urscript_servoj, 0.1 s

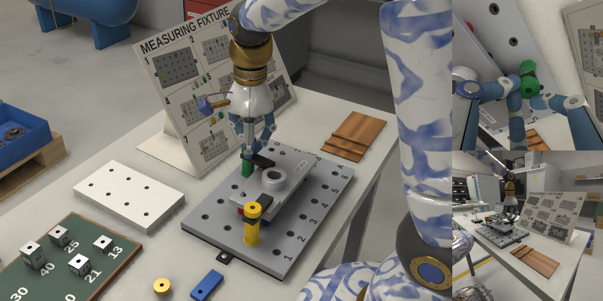R joints 5 15 -20 111 6 55 31, 430 -154 90, -1 0 -100, 51 -86 0, 19, tips 0 -18 145, -8 17 137, -11 -13 136. Torso joints 472. Base. Camera 85 442 593, 45 -67 -60, -83 -55 -1
servoj([0.0880, 0.2675, -0.3560, 1.9386, 0.1128, 0.9619, 0.5346])
rq_move(220)
set_thumb([0.000, -0.018, 0.145])
set_index([-0.008, 0.017, 0.137])
set_middle([-0.011, -0.013, 0.136])
set_torso([0.472])
set_base([0.000, 0.000, 0.0000])

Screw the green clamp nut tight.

servoj([0.1476, 0.2669, -0.2912, 1.9331, 0.0959, 0.9612, 0.1492])
rq_move(249)
set_thumb([0.000, 0.001, 0.135])
set_index([-0.008, -0.005, 0.131])
set_middle([0.007, -0.004, 0.132])
set_base([0.000, 0.000, -0.0002])
